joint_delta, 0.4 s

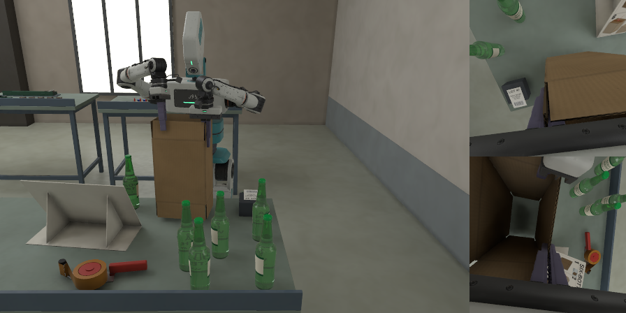R joints 114 9 -89 62 103 -92 -38, 567 -15 1178, 21 12 -97, 98 3 21, 3. L joints 96 23 -71 68 89 -114 47, 538 164 1108, -5 1 -100, 2 -100 -1, 3. Torso joints 395. Base. Camera 2000 506 1592, -93 -14 -34, -15 99 1

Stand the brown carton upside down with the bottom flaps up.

R500416499420499503504497 L548573412520563539455497 B500500500
